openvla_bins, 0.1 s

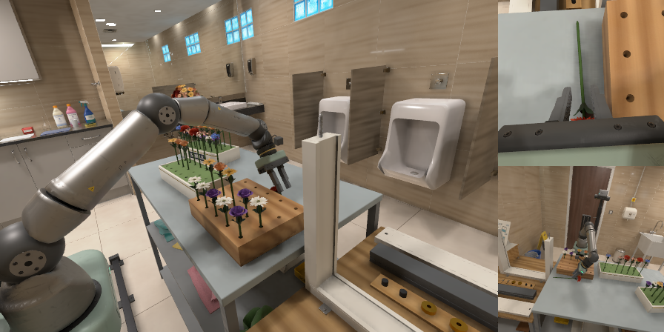R 121 72 831, 42 90 -10, -78 30 -55, 28. Base. Camera 566, -10 -93 -35

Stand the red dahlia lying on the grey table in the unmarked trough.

129 131 127 129 128 128 66 128 128 128
